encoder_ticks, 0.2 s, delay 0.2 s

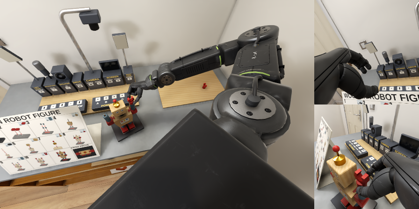R joints 77 79 -108 123 76 -13 48, 424 -189 1050, -11 65 -75, 99 16 -1, 11, tips 13 22 105, 13 53 106, 5 37 55, -9 34 50, -18 34 45. L joints 106 65 -111 117 37 -36 87, 581 200 1214, 38 -34 -86, -92 0 -40, 35, tips 13 -15 104, 20 -63 105, 5 -63 106, -8 -33 55, -18 -33 50. Torso joints 873. Base. Head -43 57. Camera 104 -48 1529, 39 -37 -84, -68 -73 0
2925,2944,815,3442,2917,1903,2598,11,13,22,105,13,53,106,5,37,55,-9,34,50,-18,34,45,3253,2790,790,3384,2470,1637,3035,35,13,-15,104,20,-63,105,5,-63,106,-8,-33,55,-18,-33,50,873,0,0,2048,1557,2700

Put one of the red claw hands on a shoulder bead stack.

2925,2944,815,3442,2916,1903,2599,18,13,17,105,13,60,106,5,36,59,-9,33,52,-18,34,46,3253,2790,790,3384,2470,1637,3035,36,13,-14,104,20,-63,105,5,-63,106,-9,-33,55,-18,-33,50,873,0,0,2048,1557,2700
